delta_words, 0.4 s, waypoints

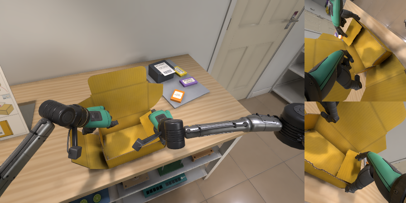R 40 530 358, 11 97 21, -37 -15 92, 96, tips 15 -9 123, 23 106 124, 6 106 125, -9 40 66, -21 39 59. L -180 501 333, -29 92 27, -88 -15 -44, 29, tips 16 -17 107, 16 -77 107, 7 -44 74, -10 -40 66, -22 -39 60. Base. Camera 614, 2 72 70, 100 -3 0

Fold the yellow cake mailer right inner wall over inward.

R right 3 down 9 tipnear 2 tipright 1 close 10t501502500i500501500m502491502r500500499l500499499 L down 14 away 4 tipaway 0 close 1t500500500i500500500m500500500r500499499l500500499 B500500500
